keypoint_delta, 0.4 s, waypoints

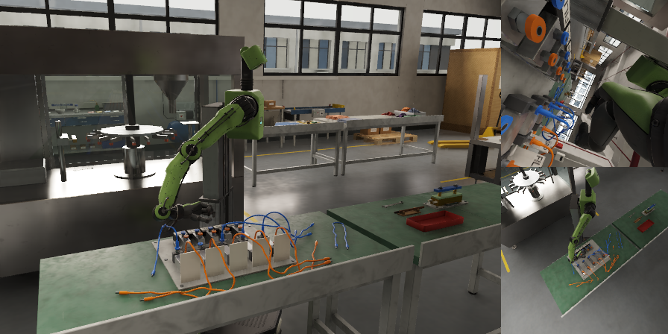R -144 617 1585, 95 17 -25, 27 -8 96, 10, tips 17 29 106, 17 65 107, 7 43 74, -10 40 66. Base. Camera 1629, 0 24 97, 100 -1 0

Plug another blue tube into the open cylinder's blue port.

R500499499500500500500500500t500500500i500500500m500500500r500500500
